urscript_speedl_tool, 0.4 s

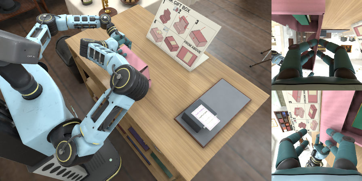R -63 627 654, 63 53 57, -39 85 -35, 48, tips 19 -32 131, 19 32 131, -19 32 131, -19 -32 131. L -53 718 706, 58 41 -70, 77 0 64, 0, tips 18 10 128, 19 -5 126, -19 -13 128, -19 5 128. Base. Camera 1715, -1 85 53, 100 1 0

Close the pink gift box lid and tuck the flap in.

speedl(in_tool([0.000, 0.000, 0.000, 0.00, 0.00, 0.00]), a=5) # right
rq_move(132) # right
set_thumb([0.000, 0.000, 0.000]) # right
set_index([0.000, 0.000, 0.000]) # right
set_middle([0.000, 0.000, 0.000]) # right
set_ring([0.000, 0.000, 0.000]) # right
speedl(in_tool([-0.002, -0.014, 0.006, -0.05, 0.00, -0.03]), a=5) # left
rq_move(242) # left
set_thumb([-0.001, 0.034, 0.009]) # left
set_index([0.000, -0.051, 0.028]) # left
set_middle([0.000, -0.035, 0.009]) # left
set_ring([0.000, 0.027, 0.009]) # left
set_base([0.000, 0.000, 0.000])
